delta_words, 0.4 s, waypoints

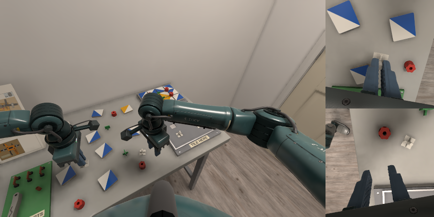R -31 460 281, 0 100 0, -63 0 77, 28. L -279 456 234, 0 100 -1, 33 -1 -94, 6. Base. Head 0 42. Camera 571, 0 67 74, 100 0 0

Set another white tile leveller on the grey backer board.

R left 57 down 28 away 43 tipaway 0 L left 58 down 1 away 46 ccw 3 tipleft 1 close 6 B500500500 E500500
